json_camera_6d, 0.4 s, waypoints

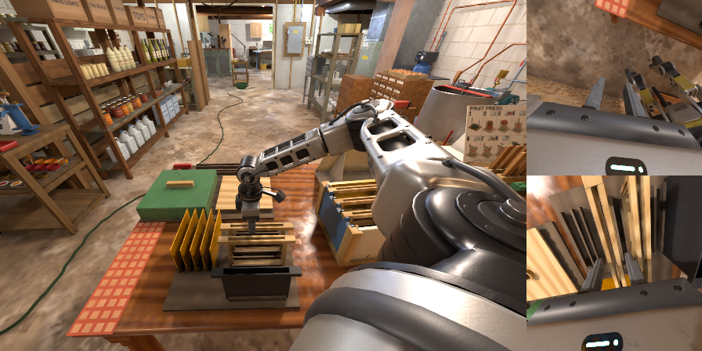R -35 156 622, 0 82 58, 2 58 -82, 38. L -398 239 211, 0 81 58, 99 -7 9, 34. Base. Head -46 36. Camera 646, 0 -81 -58
{"right": {"position": [-0.035, 0.156, 0.622], "rotation": [1.000, -0.011, 0.016, 0.020, 0.578, -0.816], "gripper": 0.038}, "left": {"position": [-0.398, 0.239, 0.211], "rotation": [-0.114, -0.579, 0.807, 0.994, -0.067, 0.092], "gripper": 0.034}, "base": [0.000, 0.000, 0.000], "head": [-0.800, 0.620]}

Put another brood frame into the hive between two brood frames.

{"right": {"position": [-0.035, 0.161, 0.625], "rotation": [1.000, -0.010, 0.019, 0.021, 0.578, -0.815], "gripper": 0.000}, "left": {"position": [-0.398, 0.239, 0.211], "rotation": [-0.114, -0.579, 0.807, 0.994, -0.067, 0.092], "gripper": 0.034}, "base": [0.000, 0.000, 0.000], "head": [-0.800, 0.620]}
